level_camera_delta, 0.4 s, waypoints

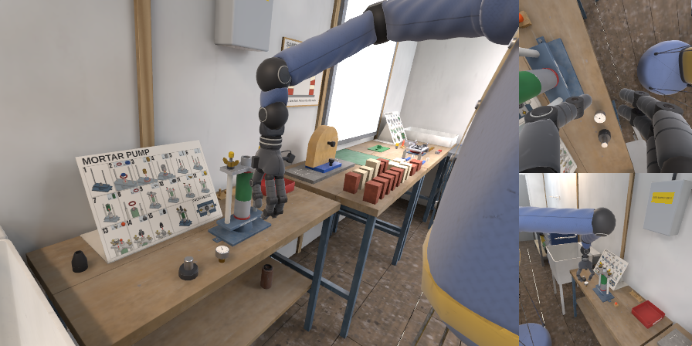R 46 363 759, 0 100 0, 47 0 -88, 45, tips 0 -35 177, 15 33 178, -15 33 178. Base. Camera 528, 3 33 94, 100 -9 0

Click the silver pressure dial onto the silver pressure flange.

R418562469500576501501i500499500m500499500 B500500500
